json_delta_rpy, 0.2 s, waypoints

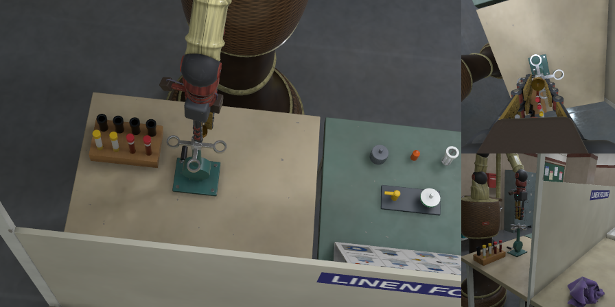R 562 147 282, 0 1 -100, 98 19 0, 28. Camera 1308 532 1908, -40 -16 -90, -45 89 4

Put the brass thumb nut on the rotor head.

{"arm": {"position": {"x": 7.3, "y": -8.0, "z": -5.8}, "rotation": {"roll": -0.2, "pitch": -0.3, "yaw": 0.7}, "grip": 0.13}}
